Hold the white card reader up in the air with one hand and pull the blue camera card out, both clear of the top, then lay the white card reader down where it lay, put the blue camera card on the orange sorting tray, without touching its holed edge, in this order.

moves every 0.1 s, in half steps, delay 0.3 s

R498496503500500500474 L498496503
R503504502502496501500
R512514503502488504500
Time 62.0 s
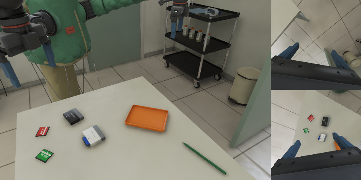C536 R427563360500600500545500589110e305519394 L549573471500600500545500590110e533534596

R528534501502474508500 L501498503
R543554500503458514500
R554568497503448517500
R559572498502446518500
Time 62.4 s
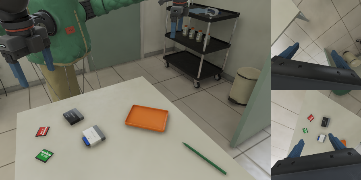C536 R429566360498600501539500592084e307518393 L549572471500600500545500590110e533534596

R560574496501444520500
R561576495498440521500
R562576493495440518500
R562578493492442519500
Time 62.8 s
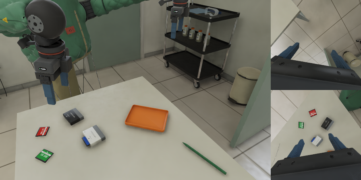C536 R441581359484599500502500600084e324511391 L549573471500600500545500590110e533534596

R559578491492446516500
R552578491491452513500
R535566494493466510500
R517544499495482504500 L496496502
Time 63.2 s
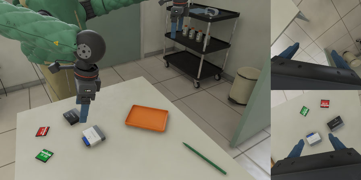C536 R455598357471595488460500592084e348508390 L549573471500600500545500590110e533534596

R504520501
R499508502
hold
hold
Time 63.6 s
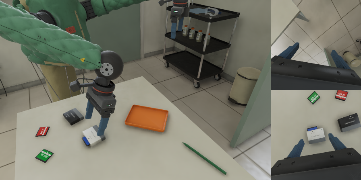C536 R462611355469593478442499581084e362509390 L549573471500600500545500590110e533534596

hold
hold
hold
hold
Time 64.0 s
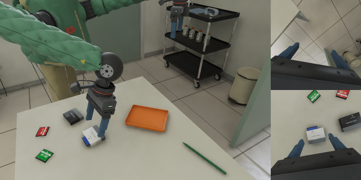C536 R462613355470593478441500581084e363510390 L549573471500600500544500590110e533534596

hold
R495494504
R495492504
R495492504
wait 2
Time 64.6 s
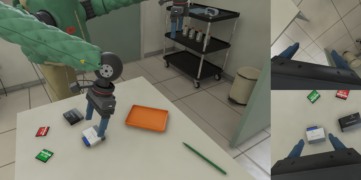C536 R461612355470593478442500581084e363510389 L549573471500600500545500590110e533534596

R499504502500498500500
R499516502
R499528502
R500534500
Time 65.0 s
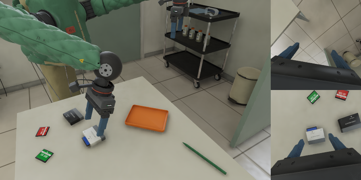C536 R461612355470593478441500581084e362510390 L549573471500600500545500590110e533534596

R499530502
R501520503
R501506503
hold
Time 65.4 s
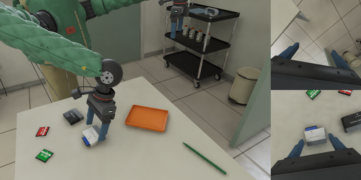C536 R461618355470593478441500581084e364512389 L549573471500600500545500590110e533534596

hold
R498496503500500500460
R498496503500500500460
R499496502500500500460
R499496502500500500460
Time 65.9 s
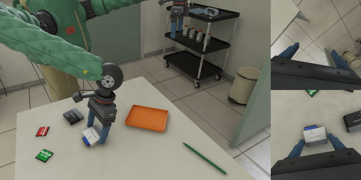C536 R461621355470593478441500581084e365513388 L549573471500600500545500590110e533534596

R499496502500500500490
R498496503500500500490
R498496503500500500490
hold
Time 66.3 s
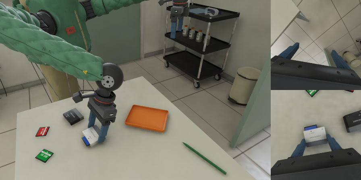C536 R461621355470593478441500581069e365513388 L549573471500600500545500590110e533534596

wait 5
R501496503
hold
hold
hold
R499488502 L494498498499494502460
R501474503 L487502491495486504460
R503454507500504500500 L477504480493476507460
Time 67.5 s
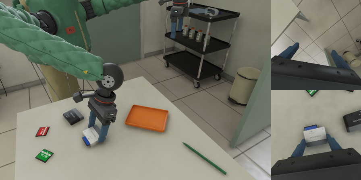C536 R462621355470593478441500581069e365513388 L549573471500600500545500590110e533534596

R508438510500514500500 L469506470492468509467
R521434519500534500500 L464508464491462511500
R533444529500552500500 L462512463490458512500
R542458535499560502500 L463512461488458514500
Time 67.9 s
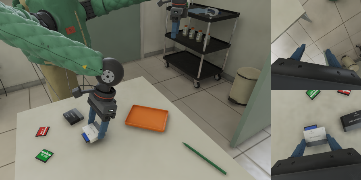C536 R462615356469593479443500582069e364511389 L546574467496600497532504595066e534535595

R544472536499564502500 L461510460488458514500
R544480536500564500500 L461508460488458514500
R545482537500566500500 L457510460488458514500e499520476
R544484536500564500500 L460510462487460513500e500518478
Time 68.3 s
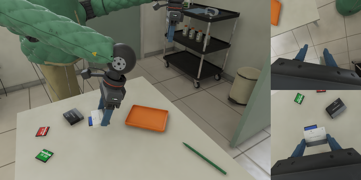C536 R470605361463593491477500597069e372507392 L538577459490599487502513599054e534538592

R548482536500564500500e554524502 L461508460487458513500e496518481
R546482535501566498500e543536492 L463510461488458514500
R545484534501564498500e540530498 L463510461488460514500
R547484534500564500500e537534495 L463508459487458513500
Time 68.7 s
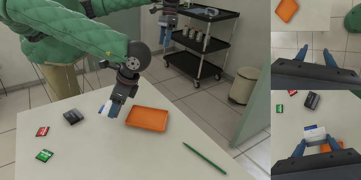C536 R480602368463593509525500597069e383506395 L530579450486596475470519593054e534540590

R551480536500564500500e532536492 L464506460487458513500
R549482535500566500500e529530495 L464506460486460515500
R547484534500564500500e524534492 L463508461486460515500
R544484531500558500500e522530493 L463508461484460513500
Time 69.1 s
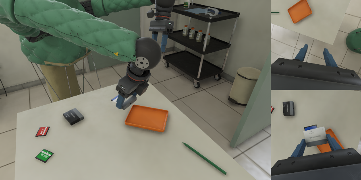C536 R490599375472593525567500574069e387510395 L522582441486592463441522578054e534542588

R538486525498550499500 L463508459484460513500
R527488518498536499500 L464510460486460515500
R516490513501522498500 L466508461484460513500
R507492507501512498500 L465508458483460515500
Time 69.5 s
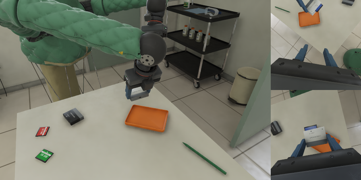C536 R501597381485593535593501538069e388514393 L515584431490586450419522554054e533542586

R501496503 L467508459483460515500
L465508455481460514500
L466508454482460512500
L467510452481460514500
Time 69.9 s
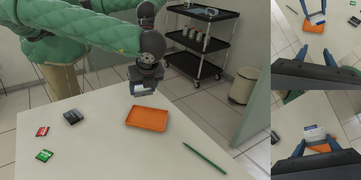C536 R504596383491593537597500524069e388513393 L508587422497579439405516526054e532541581

L469510446480460513500
L475514436480464513500
L482514429483470511500e474536423
L492510442488480507500
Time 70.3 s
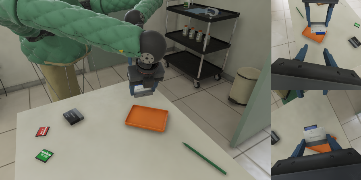C536 R504596383491593537597500524069e388513393 L501590411509571430400508495054e529540573

L501502462
L504498486
L501496496
R499494504
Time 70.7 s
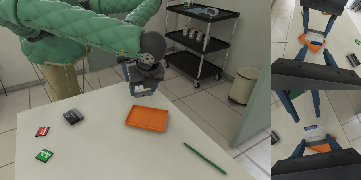C536 R504596383491593537597500524069e388513393 L498593398518565426403500476054e524545561

hold
hold
hold
R498496503 L498496503
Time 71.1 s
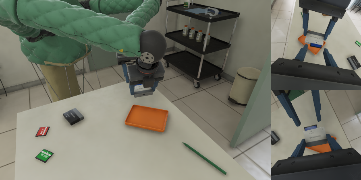C536 R504596383491593537597500524069e388512394 L498593396518564425403500477054e524546559

R498496503
L501498498
L503502488
L504504483
L504502483
L503498488
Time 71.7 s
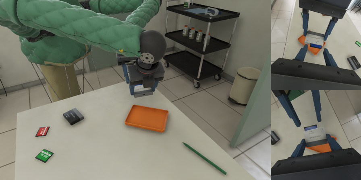C536 R504596383491593537597500524069e388513393 L499593395518564425403500477054e523546558

L500496493500500500500
hold
hold
L499496504500500500460
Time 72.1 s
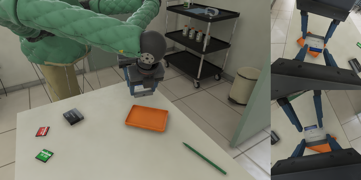C536 R504596383491593537597500524069e388513393 L500594392518564426403500477054e522547555

L501496503500500500460
L499496502500500500460
L498496503500500500460
L498496503500500500490
L499496504500500500490
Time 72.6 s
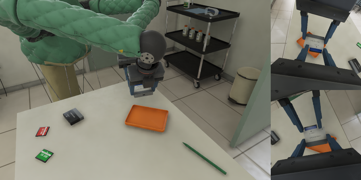C536 R504596383491593537597500524069e388513393 L500594391518565426403500477048e522547555

L501496503500500500490
hold
hold
L498498503
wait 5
L498494506
hold
L497494505
hold
hold
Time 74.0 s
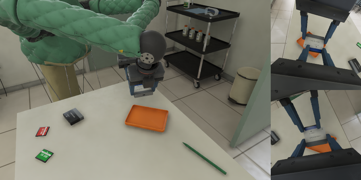C536 R504596383491593537597500524069e388513393 L500594391518565426403500476042e522547555

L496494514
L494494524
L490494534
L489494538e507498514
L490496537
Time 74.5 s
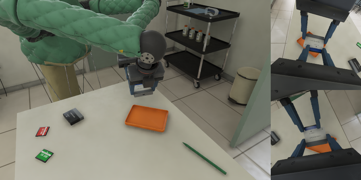C536 R504596384491592537597500524069e388513393 L500594392518565426403500476042e522547555

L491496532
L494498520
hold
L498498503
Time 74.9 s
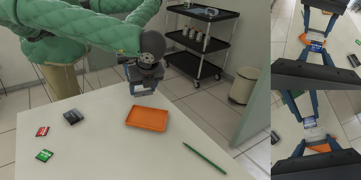C536 R504596383491593537597500524069e388512393 L498594400518565426403500476042e524545560

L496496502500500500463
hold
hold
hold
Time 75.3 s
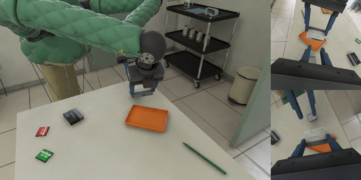C536 R504596383491593537597500524069e388513393 L497594401518565426403500476032e525545562

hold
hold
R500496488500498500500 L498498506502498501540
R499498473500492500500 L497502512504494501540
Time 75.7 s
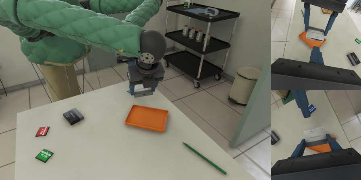C536 R504596383491593537597500524069e388513393 L497594401518565426403500476000e525545562

R480504458500468500500 L497508519511490502540
R457508453500442500500 L497512527514484504529
R439510458500426500500 L496514536517480507500
R431512467497420501500 L494518542522476507500
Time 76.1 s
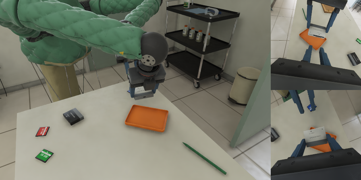C536 R504596379489593536596500529069e389514393 L497595402520567428404500474036e525545562

R430512471497416501500 L493518543523476508500
R434510473499418502500 L491518542522476510500
R434512473499416502500 L493522543521476512500
R435512472500418500500 L494524542520476513500
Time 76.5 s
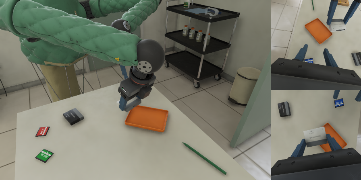C536 R493599371475593527572499569069e387517391 L496598408525575439408500461055e524541561

R435512472500418500500 L493526541520476513500e492506480
R438514471500418500500 L491530539520476513500
R438520471499418502500 L491538535517480511500
R443528474499422502500 L496542528511484509500
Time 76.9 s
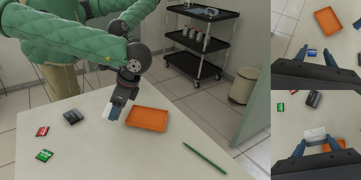C536 R477603364463593505513500599069e379518389 L495604418527587458417499444055e523540559

R454548479500434500500 L499534516506492506500
R465568484500450500500 L500520507503496502500
R479560491500472500500 L499508502
R493538500 L499504502
